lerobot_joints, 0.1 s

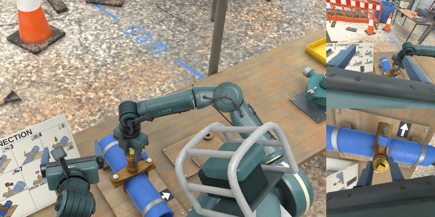R joints 122 -3 -115 73 -51 78 131, 460 61 215, 0 -1 -100, -92 -39 0, 35. L joints 25 97 44 124 -72 72 30, 330 291 535, 90 -33 -29, -35 -94 -1, 110. Torso joints 343. Base. Camera -317 457 1327, 58 -39 -71, -54 -84 2
{"right_j1.pos": 121.8, "right_j2.pos": -2.7, "right_j3.pos": -114.9, "right_j4.pos": 73.0, "right_j5.pos": -51.5, "right_j6.pos": 78.4, "right_j7.pos": 131.1, "right_grip.pos": 32, "left_j1.pos": 25.0, "left_j2.pos": 97.5, "left_j3.pos": 43.8, "left_j4.pos": 124.5, "left_j5.pos": -72.5, "left_j6.pos": 72.3, "left_j7.pos": 29.6, "left_grip.pos": 100, "t1.pos": 343.4, "forward.pos": 0.0, "left.pos": 0.0, "turn_left.pos": 0.0}

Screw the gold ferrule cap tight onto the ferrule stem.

{"right_j1.pos": 120.7, "right_j2.pos": -2.3, "right_j3.pos": -113.2, "right_j4.pos": 72.8, "right_j5.pos": -53.4, "right_j6.pos": 79.5, "right_j7.pos": 120.9, "right_grip.pos": 42, "left_j1.pos": 24.9, "left_j2.pos": 97.4, "left_j3.pos": 43.8, "left_j4.pos": 124.4, "left_j5.pos": -72.5, "left_j6.pos": 72.3, "left_j7.pos": 29.6, "left_grip.pos": 100, "t1.pos": 343.4, "forward.pos": 0.1, "left.pos": 0.0, "turn_left.pos": 0.0}
